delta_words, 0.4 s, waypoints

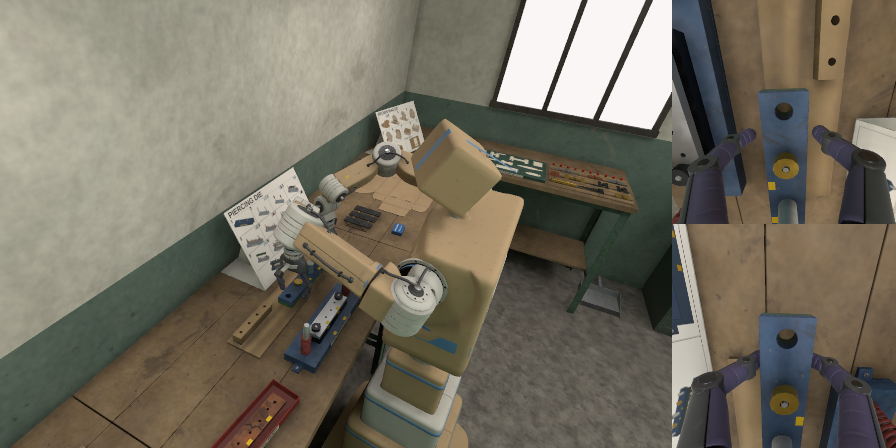R 17 882 1110, 0 100 1, 89 0 -45, 42, tips 0 -28 145, 0 31 146. L -74 868 921, 1 100 0, -90 1 44, 64, tips 0 41 146, 0 -40 146. Base. Camera 938, 4 55 84, 100 -7 0

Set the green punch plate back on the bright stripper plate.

R right 0 close 15t500540481i500442462 L down 12 away 1 tipaway 0 open 1i500499500 B500500500
